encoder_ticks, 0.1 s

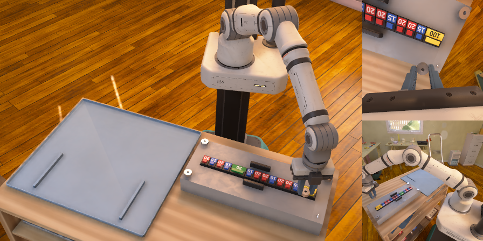R joints -23 55 63 0 62 -168, 696 273 956, 0 0 -100, -20 98 0, 24. Torso joints 556. Base. Camera 1563 72 2003, -72 -14 -68, -18 98 -2
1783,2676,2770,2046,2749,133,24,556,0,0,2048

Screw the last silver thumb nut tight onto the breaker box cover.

1757,2765,2628,2045,2798,145,0,556,0,0,2048
